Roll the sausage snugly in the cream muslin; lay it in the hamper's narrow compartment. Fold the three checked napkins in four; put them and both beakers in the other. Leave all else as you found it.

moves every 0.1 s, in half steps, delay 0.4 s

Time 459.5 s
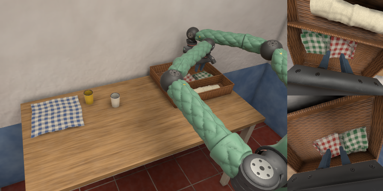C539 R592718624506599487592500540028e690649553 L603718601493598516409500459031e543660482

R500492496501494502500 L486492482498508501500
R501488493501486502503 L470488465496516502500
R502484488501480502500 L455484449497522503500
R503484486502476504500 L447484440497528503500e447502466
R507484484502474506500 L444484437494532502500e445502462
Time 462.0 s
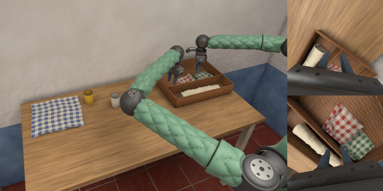C539 R601716592502600496502504600034e720643554 L551716557498600504430496572034e496662439

R504502453501474502500 L473502481497528499500
R504502462501480502500 L481500486498522501500
R501500471500486500500e493504503 L489500489498514501500
R502498484500492500500 L495498493
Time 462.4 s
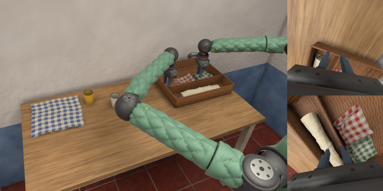C539 R602717580501600499479501598034e725643553 L543717551500600502451498587034e492663433

L498498496500502500500
hold
hold
hold
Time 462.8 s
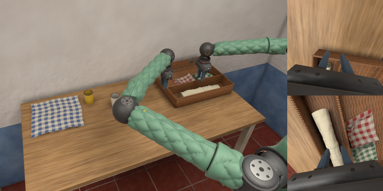C539 R602718573500600500465500594034e726643553 L539718549500600500464500593034e491663431

hold
L502498499
L503500501
hold
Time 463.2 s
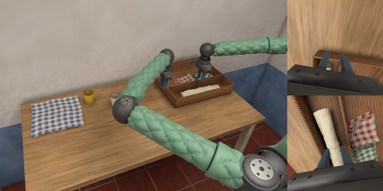C539 R602718573500600500465500594034e726643553 L539718549500600500464500593034e491663431

hold
L501496497
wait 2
B500503500
B501508500
B501514500
B501519500
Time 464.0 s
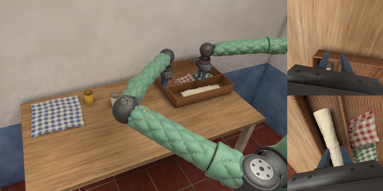C539 R602718573500600500465500594034e726643553 L539718549500600500464500593034e491663432

B502525500
B503529500
B503534501
B503539501
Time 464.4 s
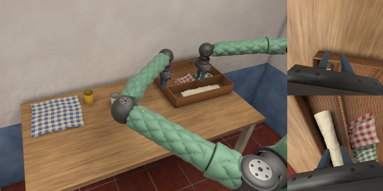C539 R598718572500600500465500594034e721643551 L536718548500600500464500593034e486663429

B503543501
B504548500
B504551501
B504555501
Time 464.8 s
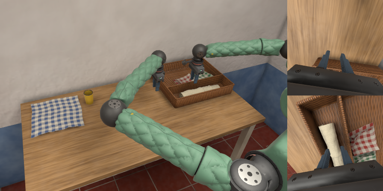C539 R586718566500600500465500594034e708643545 L523718542500600500464500593034e473663423

B504558501
B505560501
B505564501
B505565501
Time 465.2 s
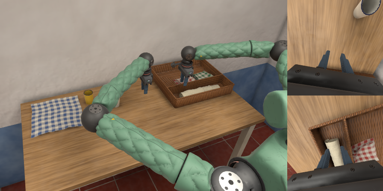C539 R566718557500600500465500594034e688643536 L504718533500600500464500593034e453663414

B505567501
B505568501
B506571501
B506570501
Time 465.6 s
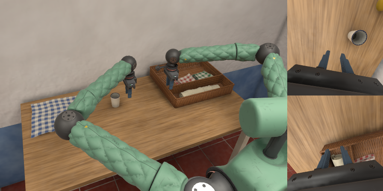C539 R542718546500600500465500594034e663643525 L479718522500600500464500593034e428663402

B505569501
B505570501
B506570501
B505569501
